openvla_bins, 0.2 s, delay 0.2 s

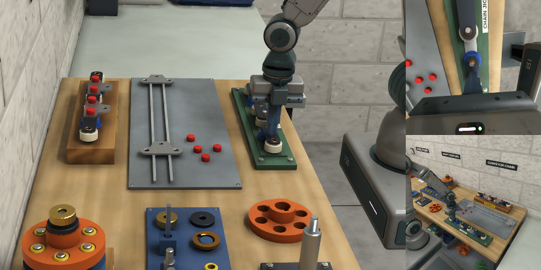R 154 -14 1504, -5 89 45, 100 1 9, 0. Base. Camera 698, 5 -89 -44

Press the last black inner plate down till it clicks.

122 117 122 128 120 123 1 128 128 128
